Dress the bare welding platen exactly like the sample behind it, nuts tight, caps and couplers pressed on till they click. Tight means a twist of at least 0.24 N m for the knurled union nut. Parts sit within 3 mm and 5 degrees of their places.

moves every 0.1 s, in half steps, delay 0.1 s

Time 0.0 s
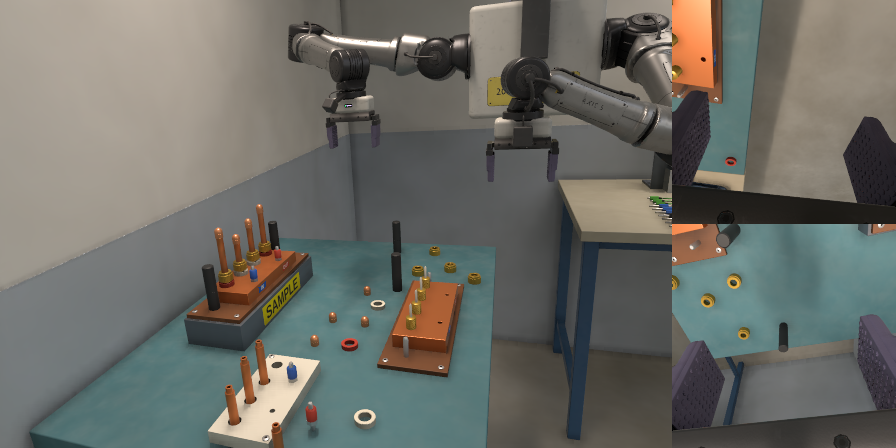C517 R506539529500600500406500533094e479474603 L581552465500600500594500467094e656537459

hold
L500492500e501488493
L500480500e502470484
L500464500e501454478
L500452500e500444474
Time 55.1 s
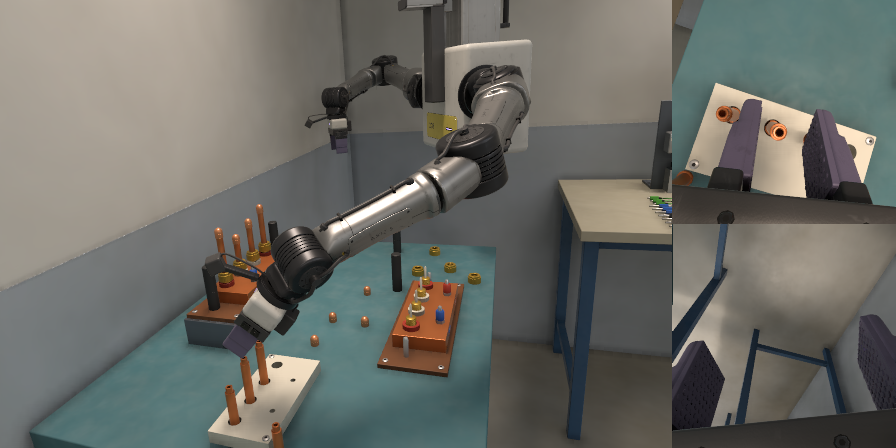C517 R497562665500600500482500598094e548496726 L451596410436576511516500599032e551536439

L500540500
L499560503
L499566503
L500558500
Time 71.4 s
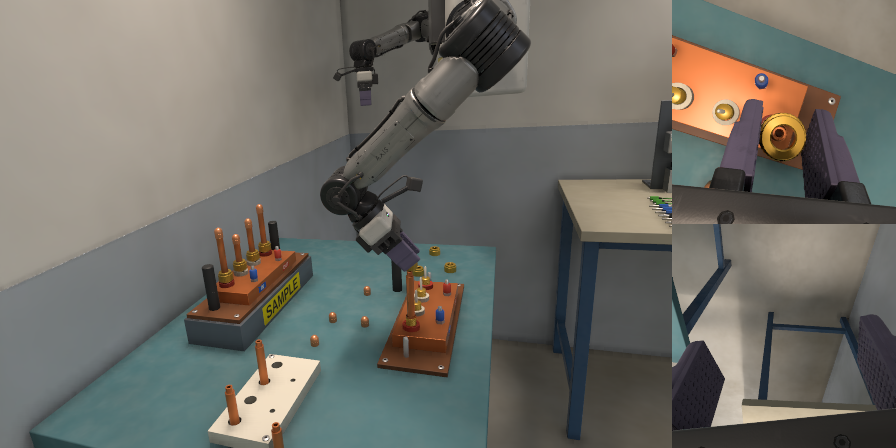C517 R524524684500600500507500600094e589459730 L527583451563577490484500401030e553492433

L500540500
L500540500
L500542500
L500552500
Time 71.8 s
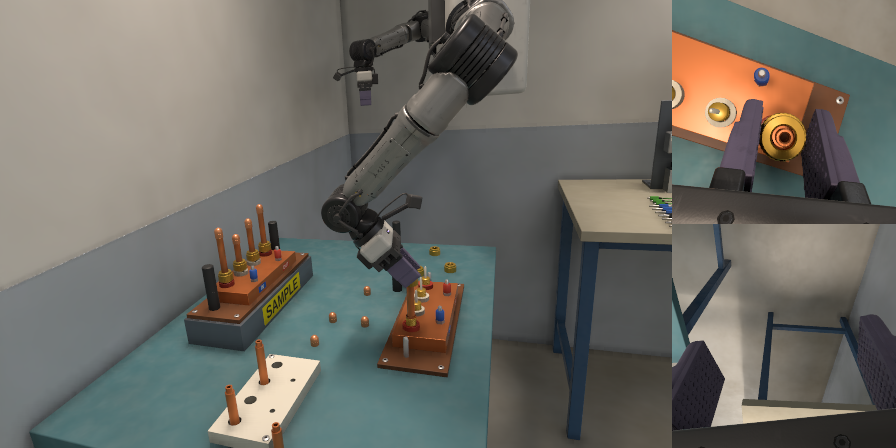C517 R524524684500600500507500600094e589459730 L527592451564576490484500401030e549497435

L500564500
L500566500
L500558500
L500544500
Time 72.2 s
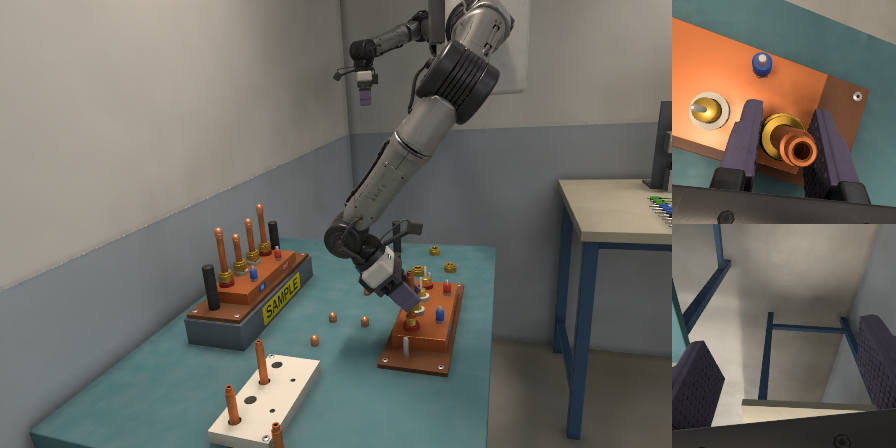C517 R524524684500600500507500600094e589459730 L527606451564576490484500401030e544504439

L500532500e484518513
L498518501
hold
hold
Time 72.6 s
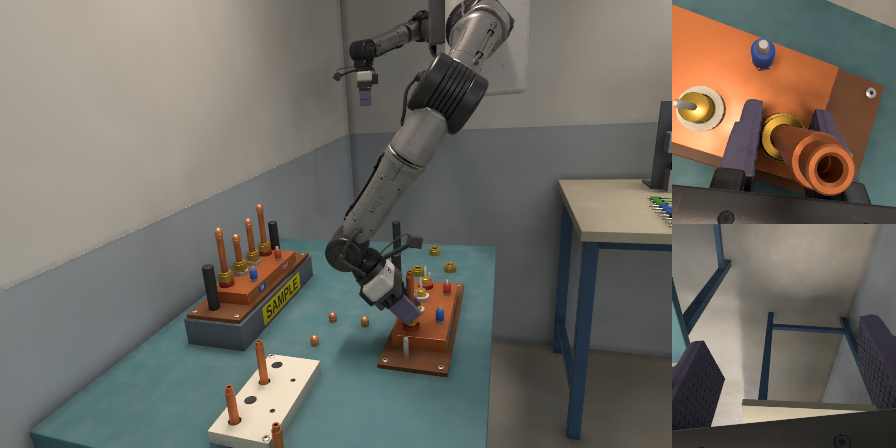C517 R524524684500600500507500600094e589459730 L527611451564576490485500401030e541509441

hold
L499504498501526502500
L498502496501554502500
L498502494501584502500
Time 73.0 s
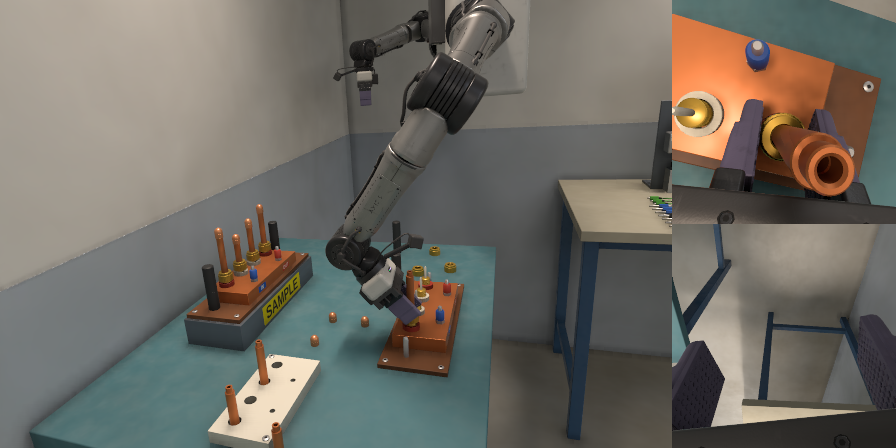C517 R524524684500600500507500600094e589459730 L527611451562576482472500404030e541509442

L496502495500606500500
L495502493500618500500e496494500
L494502496500620500500e501494497
L492502497500620500500
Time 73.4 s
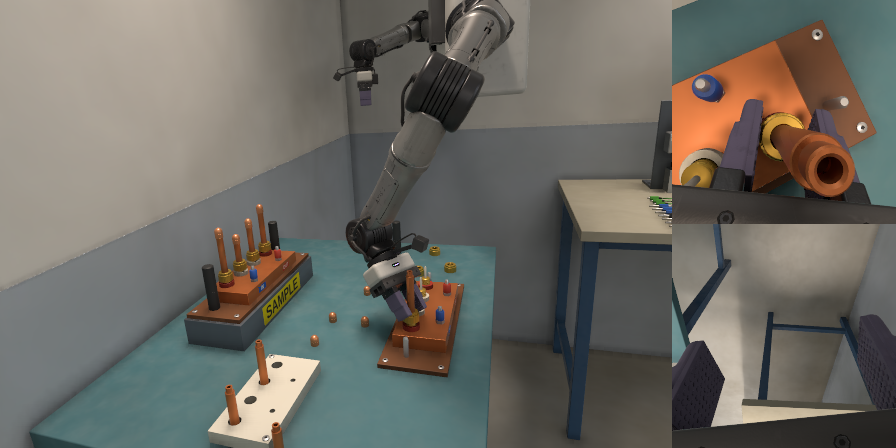C517 R524524684500600500507500600094e589459730 L526611450538576447419500441030e540508442

L493502499502618499500
L491502499502618499500e541492478
L492502501502618499500e557488471
L493502503500620500500e562484472
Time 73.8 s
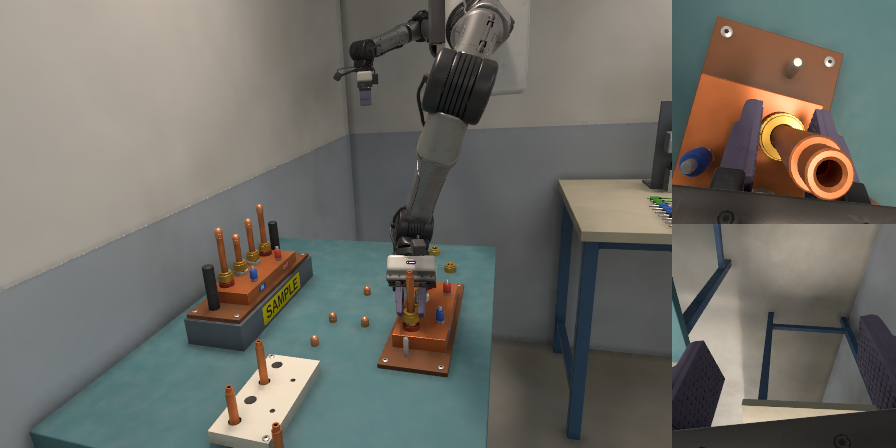C517 R524524684500600500507500600094e589459730 L525611450478576439406500534030e545506439

L493502505500620500500e560474472
L494502507500618500500
L497502508500614500500
L497502508497598499500
